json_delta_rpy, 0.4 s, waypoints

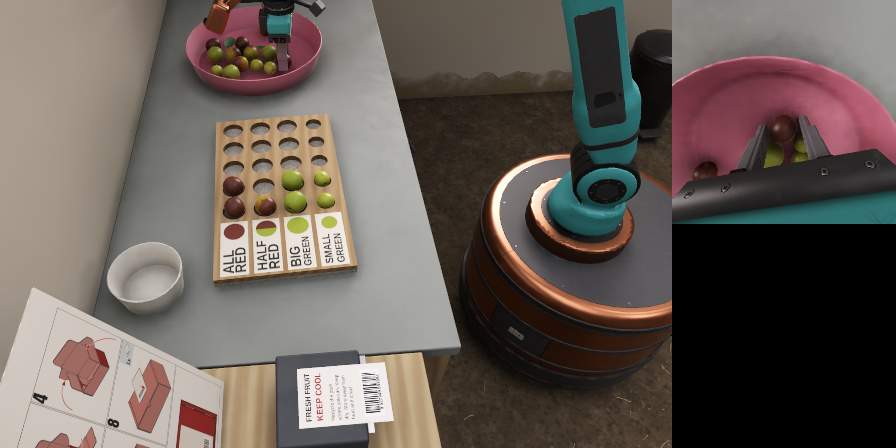R 815 -173 28, 0 0 -100, 0 100 0, 42. Camera 703 902 721, -1 -64 -77, -100 1 0

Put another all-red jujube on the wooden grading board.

{"arm": {"position": {"x": 0.8, "y": -0.5, "z": 0.2}, "grip": 0.34}}
